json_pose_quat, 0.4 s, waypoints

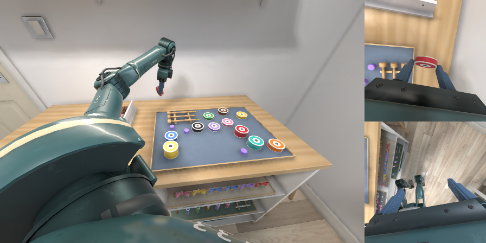R 380 -295 1107, 0 0 -100, 0 -100 0, 110. L 427 631 922, -11 24 -97, 67 73 10, 56. Base. Head 49 37. Camera 87 65 1185, 53 60 -60, 75 -66 0
{"right": {"position": [0.380, -0.295, 1.107], "rotation": [0.000, -1.000, 0.001, 0.000], "gripper": 0.110}, "left": {"position": [0.427, 0.631, 0.922], "rotation": [0.094, -0.355, -0.926, -0.091], "gripper": 0.056}, "base": [0.000, 0.000, 0.000], "head": [0.852, 0.646]}

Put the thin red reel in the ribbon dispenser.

{"right": {"position": [0.379, -0.295, 1.107]}, "left": {"position": [0.305, 0.734, 0.916], "rotation": [0.243, -0.289, -0.914, -0.151], "gripper": 0.046}}
